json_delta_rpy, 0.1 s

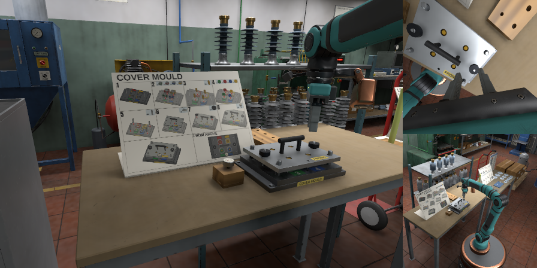R 425 -247 129, 0 0 -100, 55 -84 0, 38. Base. Camera 81 434 315, 75 -60 -30, -62 -78 1

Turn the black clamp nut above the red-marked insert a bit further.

{"arm": {"position": {"x": 3.5, "y": 10.0, "z": 9.4}, "rotation": {"roll": 0.0, "pitch": -0.5, "yaw": 6.2}}}
